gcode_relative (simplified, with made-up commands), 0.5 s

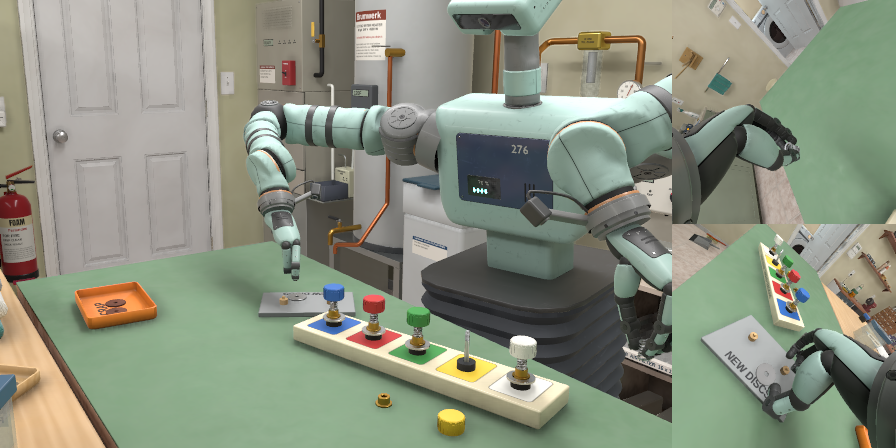R 428 -214 905, -8 6 -100, 63 78 0, 27, tips 13 12 90, 13 66 91, 6 36 62. L 524 386 992, 0 0 -100, -24 -97 0, 5, tips 13 -29 104, 20 -47 106, 5 -47 105. Base. Camera 1191 576 1263, -72 -65 -23, -67 74 0

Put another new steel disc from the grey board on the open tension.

T1 G91 G1 X-1.3 Y1.1 Z-2.5 A-0.2 B-0.1 C0.4 S27.2
T2 G91 G1 X0.0 Y0.0 Z0.0 A0.0 B0.0 C0.0 S0.0
